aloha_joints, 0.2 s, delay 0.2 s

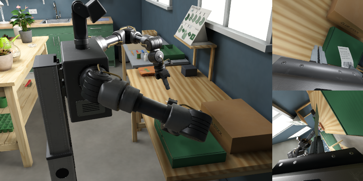R joints 72 33 -120 116 29 -18 -12, 491 20 1006, 43 88 -18, -34 -3 -94, 0. L joints 95 40 -97 113 -69 -12 -16, 554 210 1022, 32 -18 -93, 2 -98 20, 3. Torso joints 801. Base. Camera -29 -1136 1658, 25 88 -41, 96 -28 -2
[1.657, 0.695, -1.690, 1.966, -1.209, -0.214, -0.273, 0.03, 1.249, 0.568, -2.096, 2.019, 0.514, -0.315, -0.207, 0.00, 0.801, 0.000, 0.000, 0.000]

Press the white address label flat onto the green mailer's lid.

[1.656, 0.700, -1.690, 1.970, -1.208, -0.216, -0.274, 0.06, 1.249, 0.566, -2.096, 2.020, 0.514, -0.318, -0.207, 0.00, 0.801, 0.000, 0.000, -0.144]
